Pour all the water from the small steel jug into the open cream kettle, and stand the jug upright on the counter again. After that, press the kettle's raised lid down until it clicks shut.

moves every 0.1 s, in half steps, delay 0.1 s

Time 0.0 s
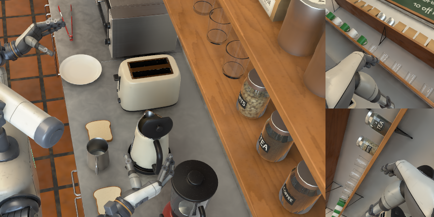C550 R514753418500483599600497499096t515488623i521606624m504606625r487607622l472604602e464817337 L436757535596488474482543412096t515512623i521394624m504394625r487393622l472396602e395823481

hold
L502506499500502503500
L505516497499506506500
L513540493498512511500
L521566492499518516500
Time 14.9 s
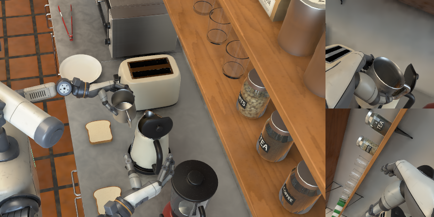C550 R514754418500483599600497499096t515488623i521606624m504606625r487607622l472604602e464817337 L493817513575544450437521425074t516497624i520409625m503408625r487408621l472413609e380805497

L442584463481506508500
L450592467483504507500t502460494i500522499m501513499r501506500l500501500
L459594470485504506500
L461598474487504507500
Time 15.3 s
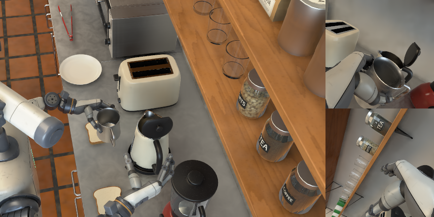C550 R514753418500483599600497499096t515488623i521606624m504606625r487607622l472604602e464817337 L480835505570541442434506425074t516497624i520409625m503408625r487408621l472414609e373810482

L464600477492504506500
L469600480495504503500
L478592486
L486586490500502500500
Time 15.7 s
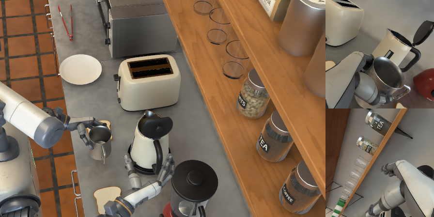C550 R514753418500483599600497499096t515488623i521606624m504606625r487607622l472604602e464817337 L473857500567540438432500427074t516497624i520409625m504408625r487408621l472414609e376817471

L492566496
L497546500
L500528500
L500514500
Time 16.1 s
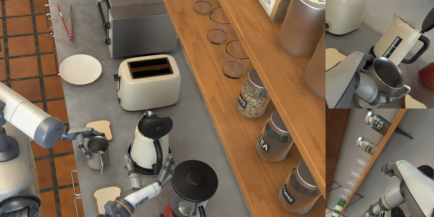C550 R514753418500483599600497499096t515488623i521606624m504606625r487607622l472604602e464817337 L472870499567540437431501427074t516497624i520409625m504408625r487408621l472414609e384822468

L500506500
hold
hold
Lt502469497i500517500m500510499r500504500
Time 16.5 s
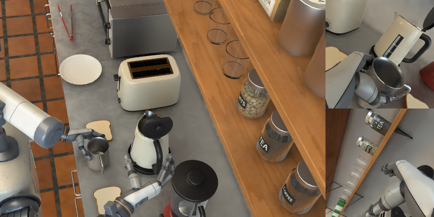C550 R514753418500483599600497499096t515488623i521606624m504606625r487607622l472604602e464817337 L472871499567540437432501427074t517497624i521409625m504408625r487408621l472414609e385823468

Lt500490500i500506500m500503500r500501500
Lt500501500i500499500m500499500r500499500l500499500
Lt499503500i500497500m500497500r500497500l500498500
Lt500504500i500495500m500495500r500495500l501497500
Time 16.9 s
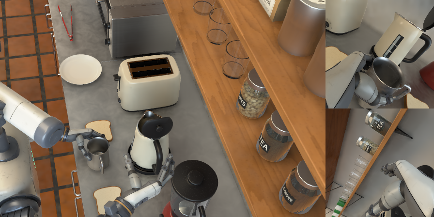C550 R514754418500483599600497499096t515488623i521606624m504606625r487607622l472604602e464817337 L472871499567540438432501427078t517500624i521407625m504407625r487407621l472413609e385823468

Lt499507500i500492500m500492500r500493500l500490497
Lt499505500i500496500m500496500r500495500
Lt499502500r500498500l499492497
L498498501t499505499i500496499m500495500r500494500l499492496
